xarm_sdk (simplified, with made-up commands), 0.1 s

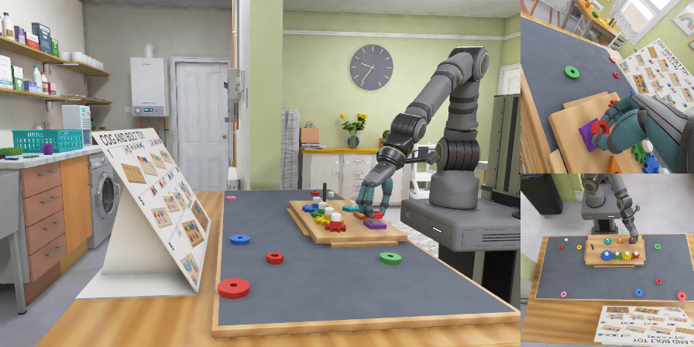R 418 249 67, -1 1 -100, 93 37 0, 23, tips 13 21 104, 17 56 105, 4 56 105. Base. Camera 753 986 265, -10 -98 -14, -100 10 1
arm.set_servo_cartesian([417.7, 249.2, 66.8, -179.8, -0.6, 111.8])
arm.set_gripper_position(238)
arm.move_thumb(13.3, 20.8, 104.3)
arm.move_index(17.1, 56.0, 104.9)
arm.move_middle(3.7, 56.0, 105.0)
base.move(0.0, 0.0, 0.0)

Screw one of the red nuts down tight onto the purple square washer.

arm.set_servo_cartesian([418.7, 248.3, 65.1, -179.9, 0.0, 88.3])
arm.set_gripper_position(83)
arm.move_thumb(15.4, 46.7, 95.0)
arm.move_index(16.8, 39.7, 99.2)
arm.move_middle(3.8, 46.9, 102.0)
base.move(0.0, -0.1, 0.0)
